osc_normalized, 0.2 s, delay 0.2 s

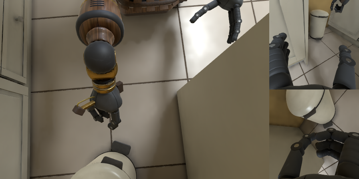R 722 -191 453, 65 -4 -76, -58 -68 -46, 0, tips 0 0 145, 23 11 108, 0 11 108, -23 11 108. L 425 184 431, 81 -54 -22, -55 -84 2, 126, tips 0 76 145, 23 -74 147, 0 -74 147, -23 -74 147. Camera 736 -113 1069, -18 1 -98, 9 100 -1

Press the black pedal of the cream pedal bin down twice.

[0.001, 0.000, -0.116, 0.000, 0.000, 0.000, 1.00, 0.000, 0.000, 0.000, 0.000, 0.000, 0.000, 0.000, 0.000, 0.000, 0.000, 0.000, 0.000, 0.000, 0.000, -0.116, 0.000, 0.000, 0.000, -1.00, 0.000, 0.000, 0.000, 0.000, 0.000, 0.000, 0.000, 0.000, 0.000, 0.000, 0.000, 0.000]
